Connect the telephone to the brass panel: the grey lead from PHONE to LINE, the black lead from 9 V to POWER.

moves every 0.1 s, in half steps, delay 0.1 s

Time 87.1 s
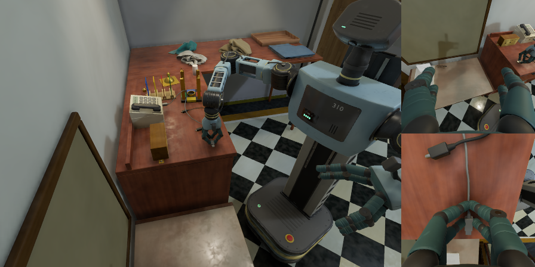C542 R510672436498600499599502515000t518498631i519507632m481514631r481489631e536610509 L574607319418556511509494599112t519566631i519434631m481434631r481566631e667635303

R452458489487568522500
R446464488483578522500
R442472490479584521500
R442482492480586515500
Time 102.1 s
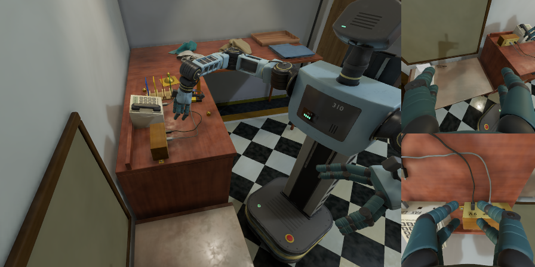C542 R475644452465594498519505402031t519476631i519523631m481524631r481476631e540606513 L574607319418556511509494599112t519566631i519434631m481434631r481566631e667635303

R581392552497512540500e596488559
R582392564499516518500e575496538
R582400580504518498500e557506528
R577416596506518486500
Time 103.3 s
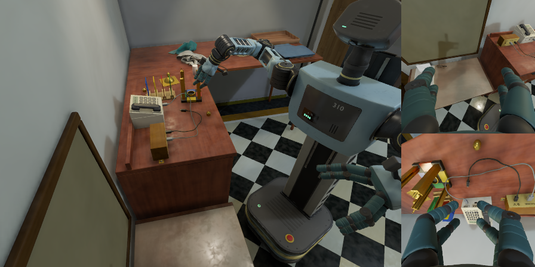C542 R496629493447583517491514401031t519476631i519523631m481524631r481476631e581605531 L574607319418556511509494599112t519566631i519434631m481434631r481566631e667635303

R437622532481510457500
R437614522476510445500
R444602514478508447500
R454586509481506455500
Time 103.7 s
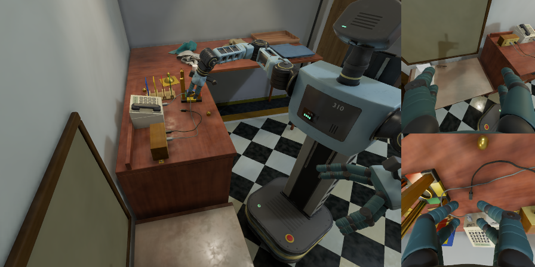C542 R486649499465593512486508401031t519476631i519523631m481524631r481476631e572605530 L574607319418556511509494599112t519566631i519434631m481434631r481566631e667635303

R470564505489504472500
R482542501
R494522502498502494500
R498510500
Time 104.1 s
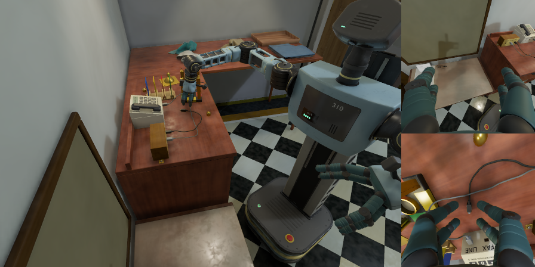C542 R480662500485599505485503401031t519476631i519523631m481524631r481476631e560605526 L574607319418556511509494599112t519566631i519434631m481434631r481566631e667635303

R500502500
hold
hold
hold
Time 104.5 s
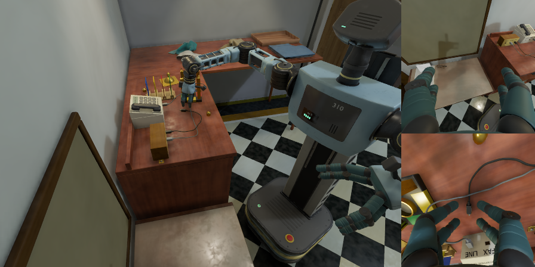C542 R480663500486599505484503401031t519476631i519523631m481524631r481476631e559605525 L574607319418556511509494599112t519566631i519434631m481434631r481566631e667635303

R494510500496498494500t500502500i500495499m500495499r500505499
R486526502494498486500t500512496i500481493m500481493r500520493
R476548503493496480500t500504499i500493498m500493498r500508498
R472562505493496478500t500514495i500479492m500479492r500521491
R478556503495496482500t500497502i500508503m500508503r500492503
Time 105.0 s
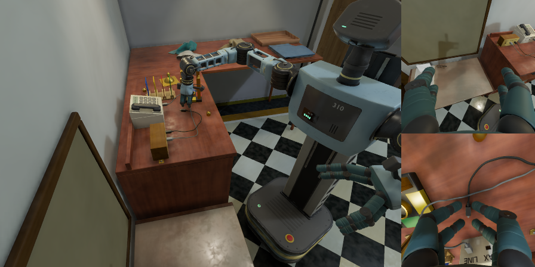C542 R478667500492600502485501401012t519483629i519512628m481512628r481488628e555606523 L574607319418556511509494599112t519566631i519434631m481434631r481566631e667635303

R490542502496498490500m500509504
R506524500
R518510499t500502501i500500502m500499502r500495502
R522502497i500497501m500496501
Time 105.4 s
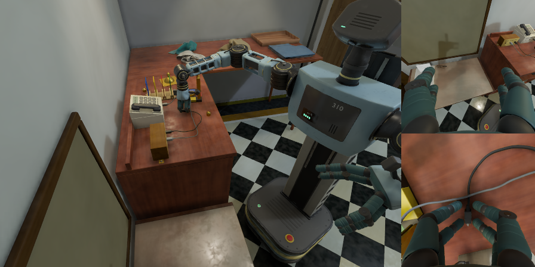C542 R475675501500600500487500401020t519481630i519517630m481517631r481483630e549607519 L574607319418556511509494599112t519566631i519434631m481434631r481566631e667635303

R520502497r500499500
R514502498t500504500i500496500m500495500
Rt500504500i500495500m500495500
Rt500504500m500495500
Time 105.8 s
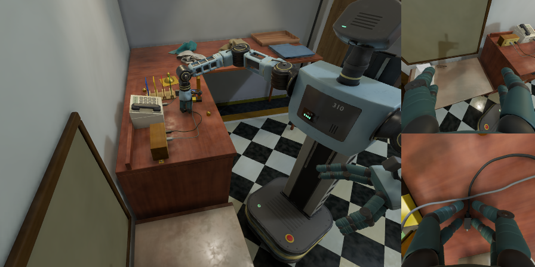C542 R478675500500600500487500401012t519486631i519514631m481513631r481481631e551607521 L574607319418556511509494599112t519566631i519434631m481434631r481566631e667635303

Rt500504500i500495500m500495500
Rt500504500i500495500m500495500
Rt500504500i500495500m500495500
Rt500504500i500495500m500495500
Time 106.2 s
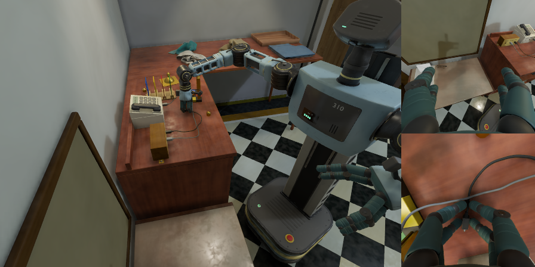C542 R478675500500600500487499401002t519491631i519509631m481509631r481481631e551607521 L574607319418556511509494599112t519566631i519434631m481434631r481566631e667635303

Rt500505500i500495500m500500499
Rt500505500i500494499m500500499r500499500
Rt500506499i500493499
Rt500507497i500490496m500492497r500507498
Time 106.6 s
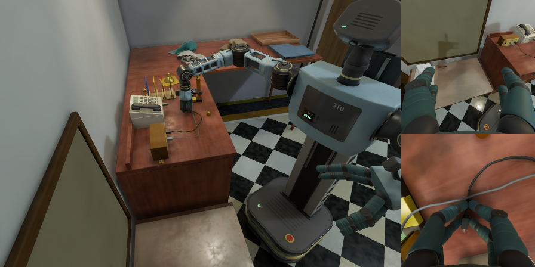C542 R478675500500600499487499401000t518493632i519508632m481508631r481480631e551607521 L574607318418556511509494599112t519566631i519434631m481434631r481566631e667635303

Rt500518490i500473484m500475487r500525490
Rt500527482i500461470m500463473r500539478
Rt500530479i500457464m500461468r500541473
hold
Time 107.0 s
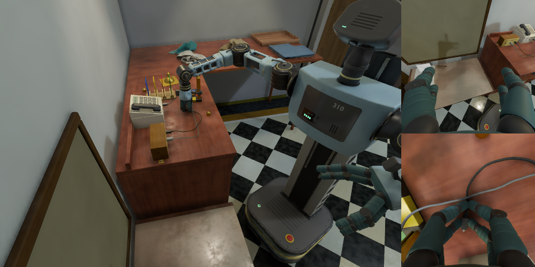C542 R478675500500600499487499401000t518494632i519507632m481505630r481482630e551607521 L574607318418556511509494599112t519566631i519434631m481434631r481566631e667635303

Ri500460465
R500500502
R500496500
R496488494502496502500
R490478486502488506500
R481468471502478508500
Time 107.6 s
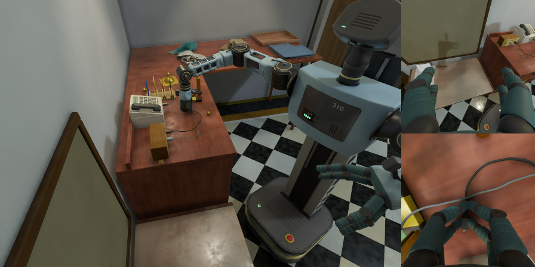C542 R478675500500600500487500401000t518496631i519505631m481505630r481482630e551607521 L574607319418556511509494599112t519566631i519434631m481434631r481566631e667635303

R471464455504468508500
R464464443504460506500
R454468431504452504500
R452474431504452500500
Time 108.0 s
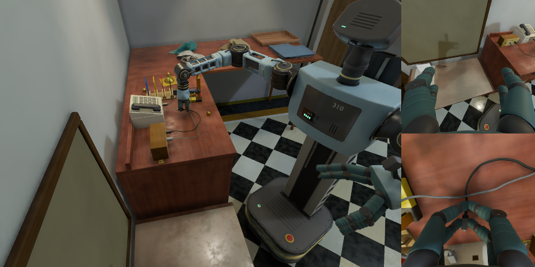C542 R474670494496600501503501400000t518496631i519505631m481505630r481482630e548607519 L574607319418556511509494599112t519566631i519434631m481434631r481566631e667635303

R454482435502456498500
R462490445500466494500
R471496459500476494500
R479498473500486494500
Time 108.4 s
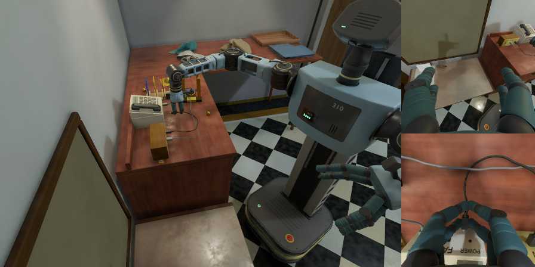C542 R466666484497600501527502404000t518496631i519505631m481505630r481482630e539608512 L574607319418556511509494599112t519566631i519434631m481434631r481566631e667635303

R486498486500492496500
hold
hold
hold
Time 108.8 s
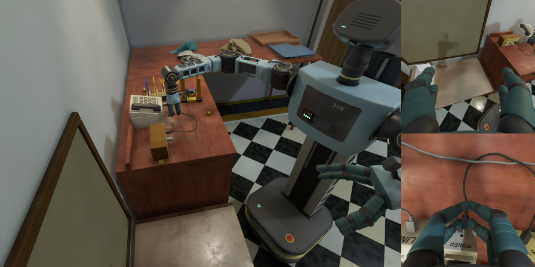C542 R463666480500600501534501406000t518496631i519505631m481505630r481482630e535609507 L574607319418556511509494599112t519566631i519434631m481434631r481566631e667635303

R502498500500500502500
hold
hold
hold
R492500502500504500500
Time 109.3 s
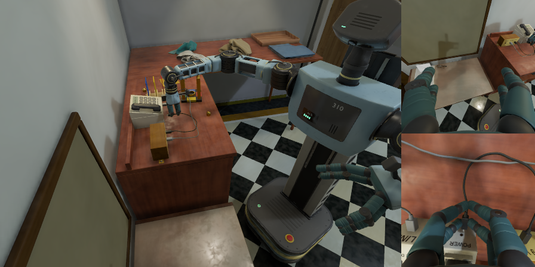C542 R463666480499600501534501406000t518496631i519505631m481505630r481482630e535609507 L574607319418556511509494599112t519566631i519434631m481434631r481566631e667635303

R482502501500506500500
R476502499502506500500
R474500497
R474498493e477496471
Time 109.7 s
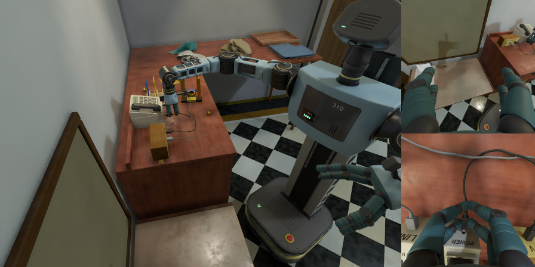C542 R460667480500600502531502405000t518496631i519505631m481505630r481482630e533609505 L574607319418556511509494599112t519566631i519434631m481434631r481566631e667635303

R474498493500502502500t500527481
R480498493500502502500
hold
R494500498
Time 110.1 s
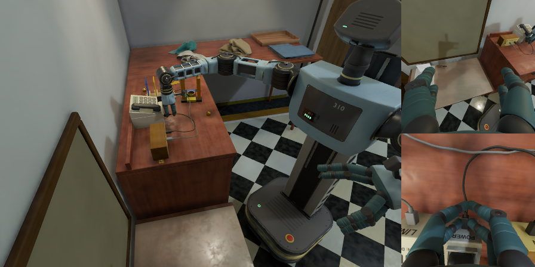C542 R457666479500600502530502405000t518496630i519505631m481505630r481483630e530609501 L575607319418556511509494599112t519566631i519434631m481434631r481566631e667635303

R504498500
R506498500
R506498500
hold
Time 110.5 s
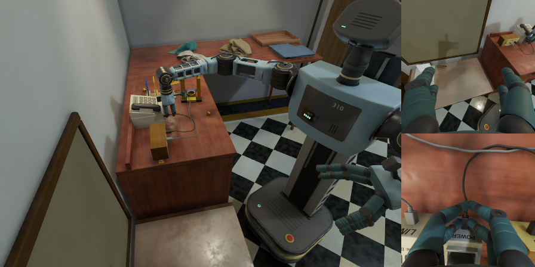C542 R457667479500600502530502405000t518496630i519505631m481505630r481482630e530609501 L574607319418556511509494599112t519566631i519434631m481434631r481566631e667635303

hold
hold
R500498498
R496498498i500460466m500463469r500540474
R496498500t500517488i500471478m500473480r500531483
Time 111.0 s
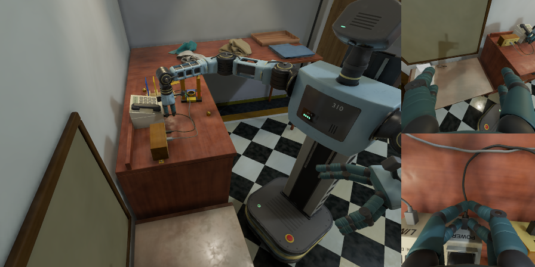C542 R457667479499600502530502405000t518496630i519505631m481505630r481482630e531609502 L574607319418556511509494599112t519566631i519434631m481434631r481566631e667635303

R498498504t500497497i500496494m500497495r500511495
R498500508t500482500i500516499m500517500r500495500
R498498508t500490502i500510501m500510501r500503501
R502490506t500481502i500524501m500521501r500490501
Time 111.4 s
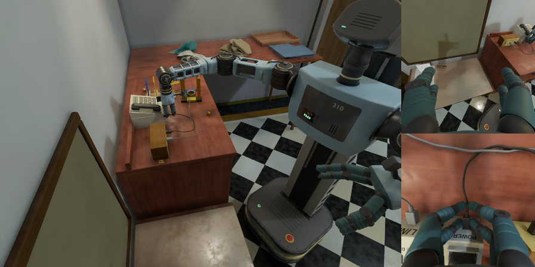C542 R457667480500600502530502405008t518486629i519510629m481512630r481482630e530609501 L574607319418556511509494599112t519566631i519434631m481434631r481566631e667635303

R506480504t500483501i500521501m500520501r500485501
R518460505500500506500i500516500m500515500
R528440505502500512500
R546418507503500526500
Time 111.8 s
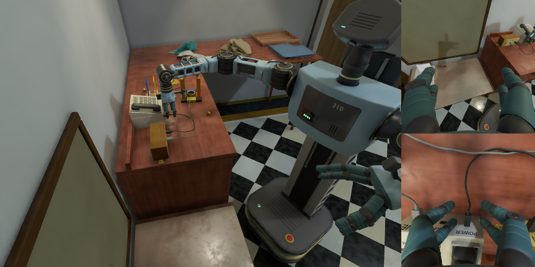C542 R458663481498600502530502405047t518468631i519531631m481531631r481469631e531608502 L574607319418556511509494599112t519566631i519434631m481434631r481566631e667635303

R562406510507500542500m500501500
R576404512508500558500
R586406511512500570500
R592408507512500572500
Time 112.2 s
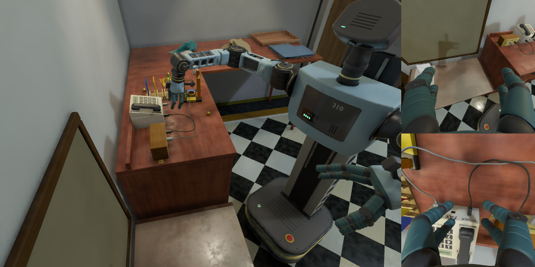C542 R466649483474596506528513405050t518467631i519533631m481533631r481467631e544606516 L574607319418556511509494599112t519566631i519434631m481434631r481566631e667635303

R598410505512500566500e632510564
R604416503511500548500e615512545
R606426501e591516529
R594454497502500504500e556512514
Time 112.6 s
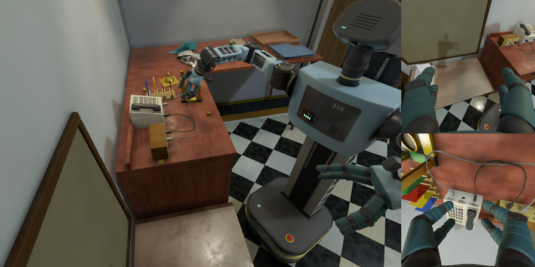C542 R481634484443581512521528406050t518467631i519533631m481533631r481467631e565607528 L574607319418556511509494599112t519566631i519434631m481434631r481566631e667635303

R572486488498500490500
R529528479495498482500
R487556470491498478500
R453568469489498478500
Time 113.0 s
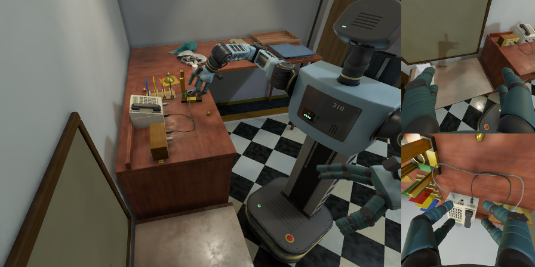C542 R491633482445583511522527406050t518467631i519533631m481533631r481467631e572608530 L574607319418556511509494599112t519566631i519434631m481434631r481566631e667635303

R437564470491498480500
R445548478492498486500
R458532485
R478516491498500496500
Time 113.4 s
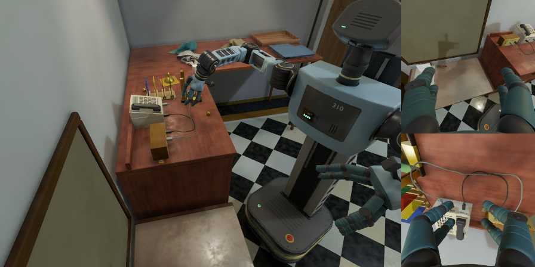C542 R482643477455589506526519405050t518467631i519533631m481533631r481467631e562607527 L574607319418556511509494599112t519566631i519434631m481434631r481566631e667635303

hold
R498500500
hold
hold
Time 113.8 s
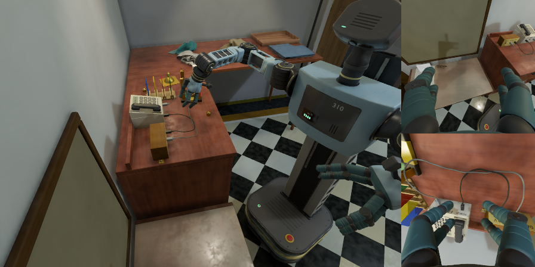C542 R480644476456590506526519405050t518467631i519533631m481533631r481467631e559606525 L574607319418556511509494599112t519566631i519434631m481434631r481566631e667635303

hold
hold
hold
hold
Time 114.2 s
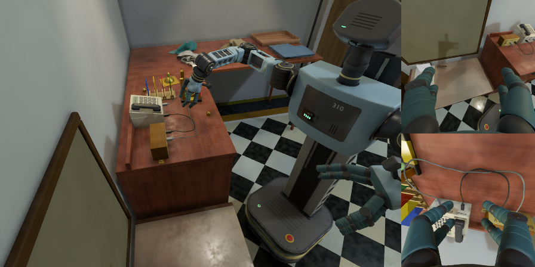C542 R480644476456590506526519405050t518467631i519533631m481533631r481467631e559606525 L574607319418556511509494599112t519566631i519434631m481434631r481566631e667635303

hold
hold
hold
hold
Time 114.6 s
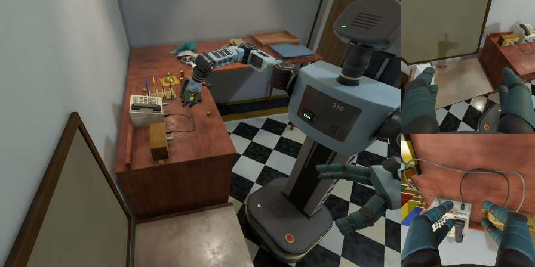C542 R480644476456590506526519405050t518467631i519533631m481533631r481467631e559606525 L574607319418556511509494599112t519566631i519434631m481434631r481566631e667635303

done
